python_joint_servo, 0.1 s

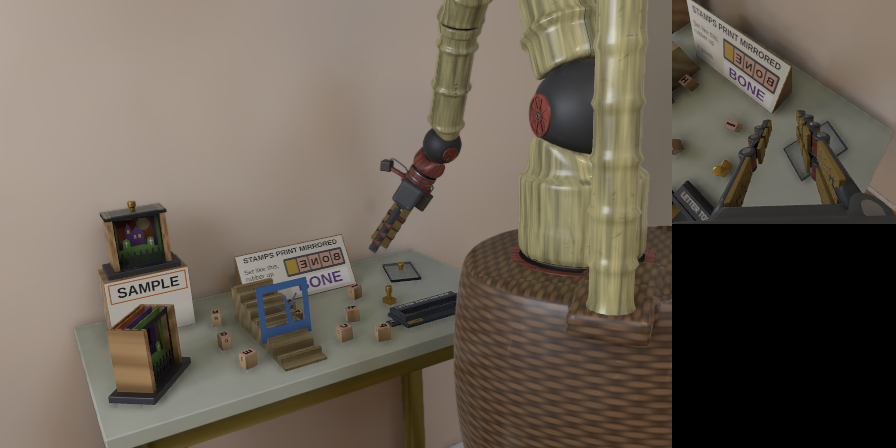R joints 51 27 43 82 81 28 47, 545 -431 106, 58 2 -82, 11 -99 6, 38. Torso joints 294. Base. Camera -95 861 539, 49 -83 -26, -87 -49 -7
arm.servo_j([0.891, 0.477, 0.749, 1.428, 1.419, 0.486, 0.820])
arm.gripper.move(0.038)
torso.move(0.294)
base.move(0.000, 0.000, 0.000)

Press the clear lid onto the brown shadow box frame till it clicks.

arm.servo_j([0.956, 0.524, 0.750, 1.372, 1.492, 0.490, 0.851])
